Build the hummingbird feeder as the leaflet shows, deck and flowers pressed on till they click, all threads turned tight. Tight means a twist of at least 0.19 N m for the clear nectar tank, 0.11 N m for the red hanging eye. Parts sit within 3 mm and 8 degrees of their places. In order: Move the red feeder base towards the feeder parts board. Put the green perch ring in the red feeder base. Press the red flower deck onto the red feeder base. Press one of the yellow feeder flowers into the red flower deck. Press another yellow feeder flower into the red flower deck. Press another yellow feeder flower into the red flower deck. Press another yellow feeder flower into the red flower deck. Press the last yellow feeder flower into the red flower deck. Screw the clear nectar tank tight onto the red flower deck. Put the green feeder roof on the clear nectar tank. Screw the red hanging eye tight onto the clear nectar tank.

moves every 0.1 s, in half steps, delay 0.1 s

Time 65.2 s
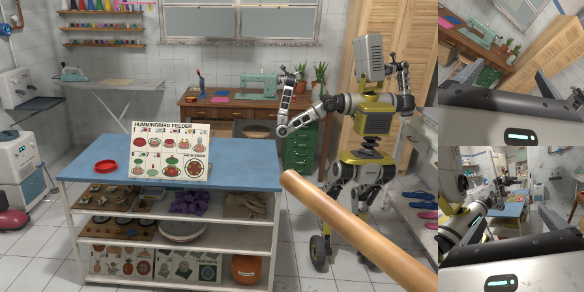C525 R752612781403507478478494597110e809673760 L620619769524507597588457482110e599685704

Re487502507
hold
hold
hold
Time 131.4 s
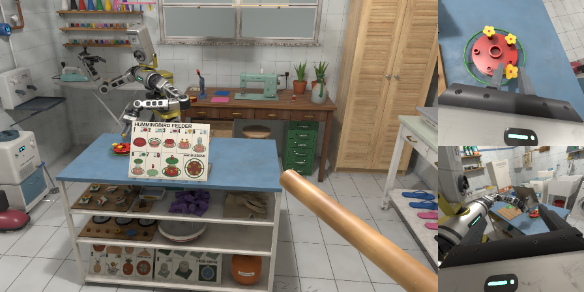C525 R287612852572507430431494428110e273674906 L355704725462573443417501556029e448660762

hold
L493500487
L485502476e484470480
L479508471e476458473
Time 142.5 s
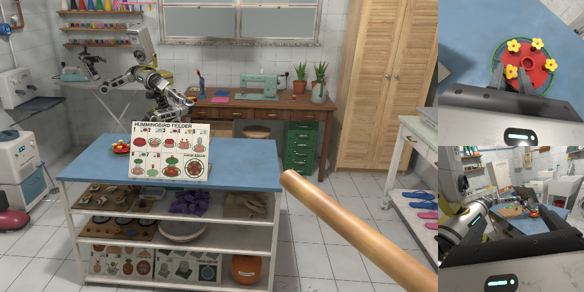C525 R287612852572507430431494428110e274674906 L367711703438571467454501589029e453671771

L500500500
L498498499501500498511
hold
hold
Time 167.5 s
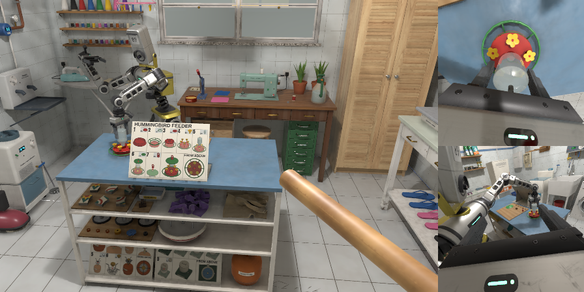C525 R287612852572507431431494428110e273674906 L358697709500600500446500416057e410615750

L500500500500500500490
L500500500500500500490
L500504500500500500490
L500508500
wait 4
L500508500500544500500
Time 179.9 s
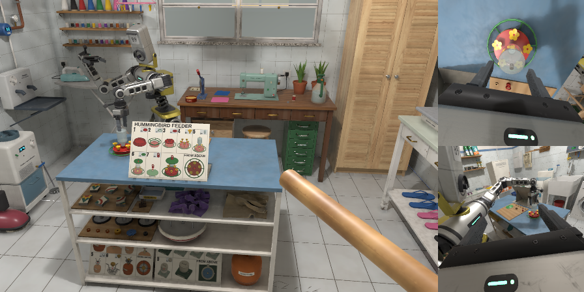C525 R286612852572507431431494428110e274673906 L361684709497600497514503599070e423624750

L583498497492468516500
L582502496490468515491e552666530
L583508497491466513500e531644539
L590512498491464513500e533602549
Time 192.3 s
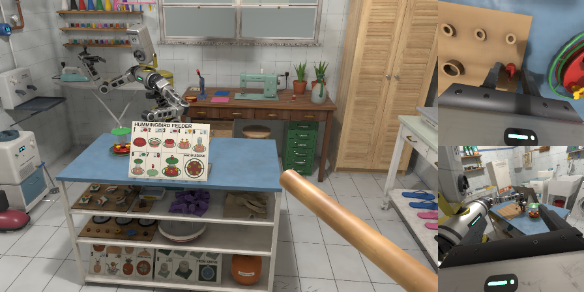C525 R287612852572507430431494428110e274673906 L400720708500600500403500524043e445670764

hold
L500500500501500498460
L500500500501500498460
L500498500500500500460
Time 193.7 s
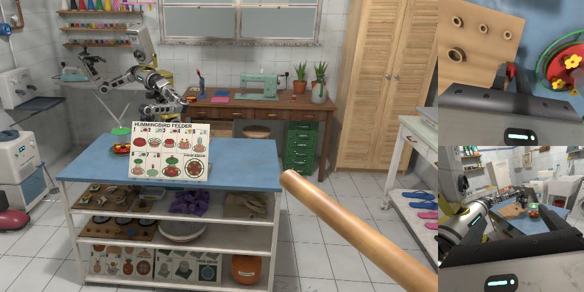C525 R287612852572507431431494428110e274673906 L395707708500600500401500511021e444667761

L443418501500466500500
L439422499502466501500
L438424497502464501500e467344478
L433428494499464502500
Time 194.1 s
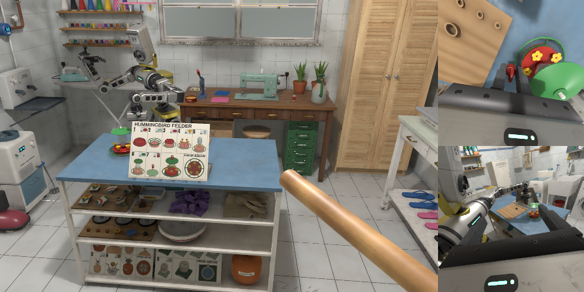C525 R287612852572507430431494428110e274673906 L383689708501600500401501484021e439647754

L421436494499466502500
L416450496499466502500
L416464500501468503500
L433488507502476501500
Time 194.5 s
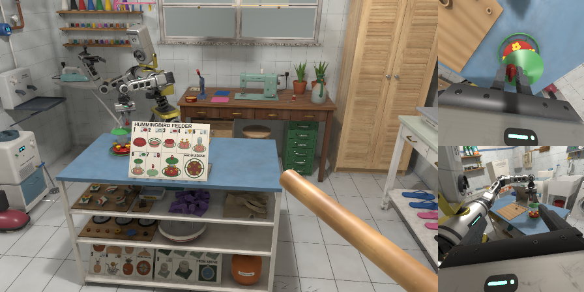C525 R287612852572507430431494428110e273673906 L366677707501600500409500459021e425620751

L454508510500484500500
L478514507499490502500
L495510502
L500506500
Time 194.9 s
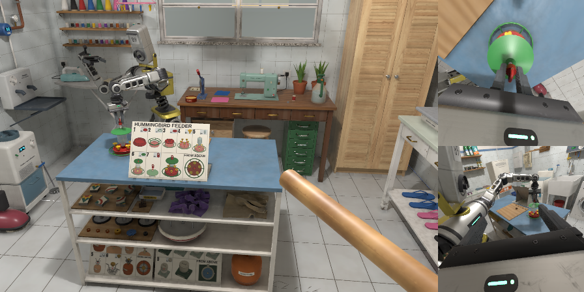C525 R287612852572507430431494428110e273673906 L357677709500600500414500448021e415615751

L500504500
hold
hold
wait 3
L502504501
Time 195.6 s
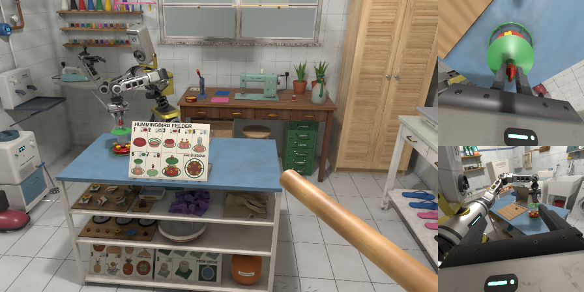C525 R287612852572507430431494428110e273673906 L357678709500600500414500449021e415615751

L504510502
L503514499
L501514498
L500514500
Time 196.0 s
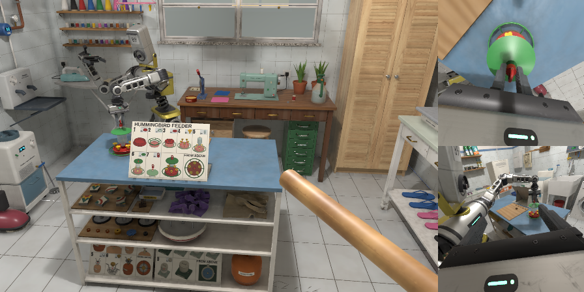C525 R287612852572507431431494428110e273673906 L358680709500600500414500449021e416616751

L502514501
L502512501
hold
hold
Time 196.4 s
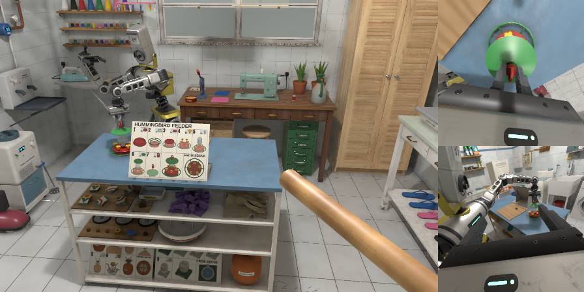C525 R287612852572507430431494428110e273673906 L358682709500600500414500449021e416616750

L501506498500542500500
L501506498500586500500
L500506500500600500500e506518494
L500506500500602500500
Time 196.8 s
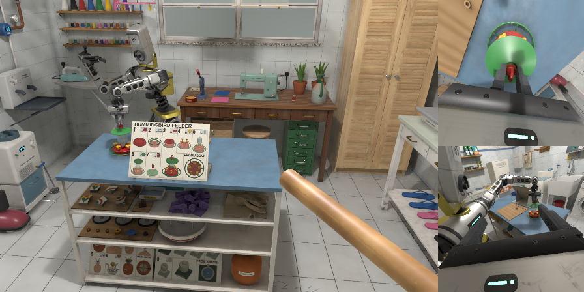C525 R287612852572507430431494428110e273674906 L358682709500600500401500487021e416617750

L503506499500602500500
L503506499500602500500
L501506498500602500500
L501506498500602500500
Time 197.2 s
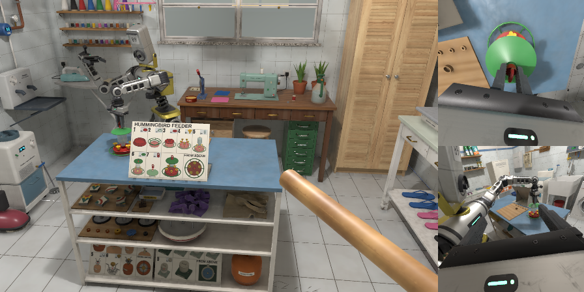C525 R287612852572507430431494428110e273674906 L358682709500600500420500560021e417620749

L503506499500602500500e506516497
L503506499500602500500
L503506499500602500500
L501506498500602500500
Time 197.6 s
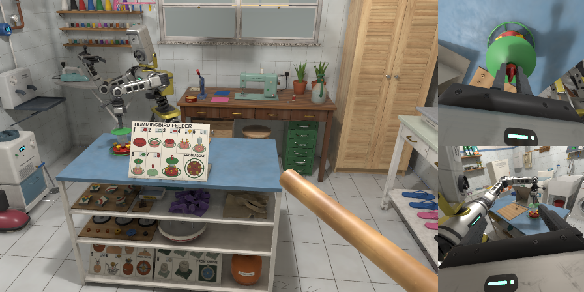C525 R287612852572507430431494428110e273674906 L358682709500600500484500599021e418622749

L501506498500602500500
L503506499500602500500
L503506499500602500500e506516497
L501506498500602500500
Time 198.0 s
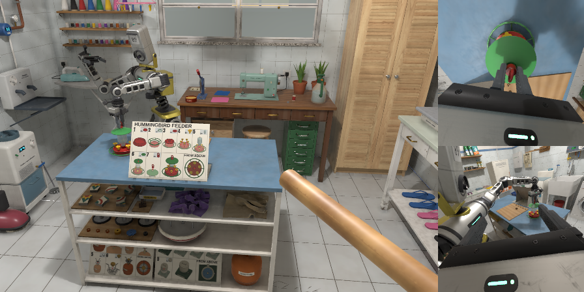C525 R287612852572507430431494428110e273674906 L358682709500600500557500582021e418622749

L501506498500602500500
L501506498500602500500
L501506498499602502500
L501506498499602502500
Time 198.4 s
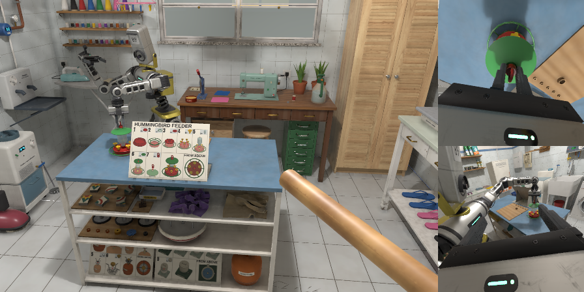C525 R287612852572507430431494428110e273674906 L358682709500600500598500519021e418624748

L501506498500602500500
L501506498500600500500
L501506498500584500500e504514497
L501506498500562500500
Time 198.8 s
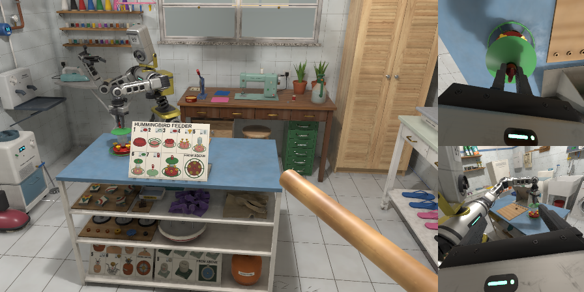C525 R287612852572507430431494428110e273674906 L358682709500600500585501447021e418624748

L501502498500534500500
L501500498500512500517
hold
hold
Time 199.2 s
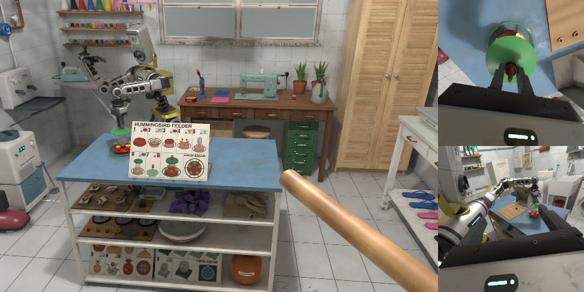C525 R287612852572507430431494428110e273674906 L358682709500600501572501430038e418626748

hold
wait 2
L500500500500456500500
L499500502500412500500
L499500502500398500500
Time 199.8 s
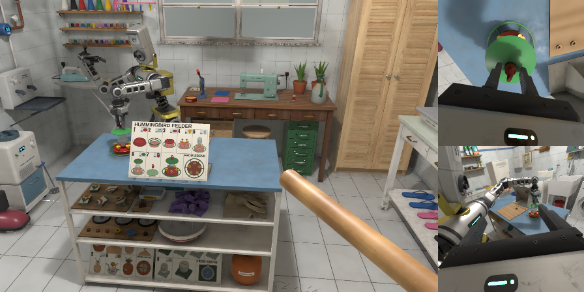C525 R287612852572507431431494428110e273673906 L358682709500600500586501449038e418626748

L500500500500396500500
L500500500500396500500
L500500500500396500500e500500500
L500498500500396500500
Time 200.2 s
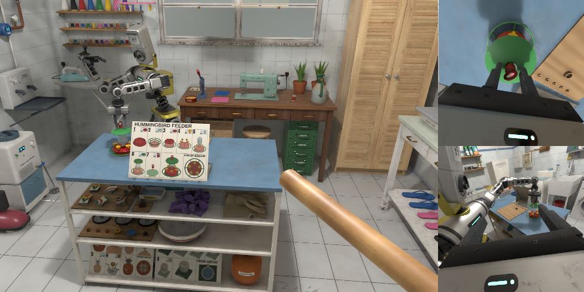C525 R287612852572507431431494428110e273673906 L358682709500600500597500525038e418624748

L500500500500396500500
L498500499500398500500
L500500500500398500500
L500500500500396500500e502500501
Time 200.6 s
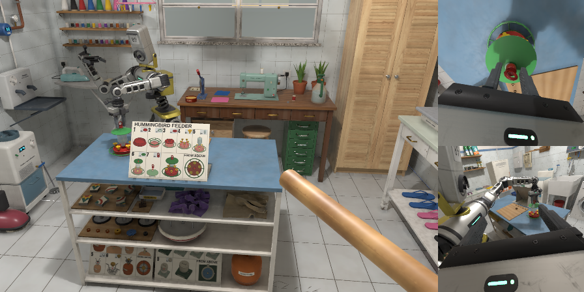C525 R287612852572507430431494428110e273673906 L358682709500600500551500586038e418623749

L500500500500396500500
L503502499500396500500
L500500500500396500500
L500500500500398500500
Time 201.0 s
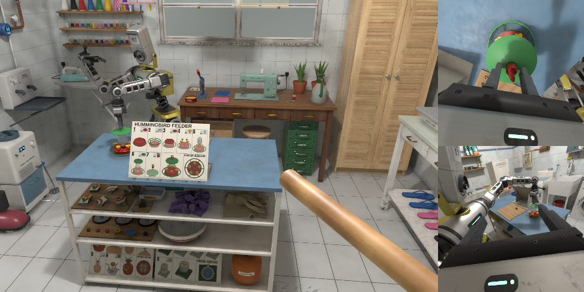C525 R287612852572507431431494428110e273674906 L358682709500600500474500597038e418622749

L498498499500398500500
L500500500500396500500e500500500
L502500501500396500500
L502502501500396500500
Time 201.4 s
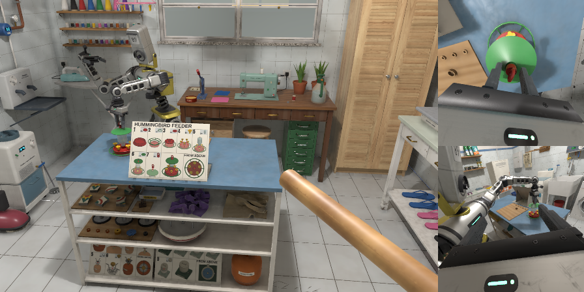C525 R287612852572507430431494428110e273673906 L358682709500600500413500550038e417620749

L500500500500396500500
L498500499500398500500
L498498499500398500500
L500500500500396500500e496492503
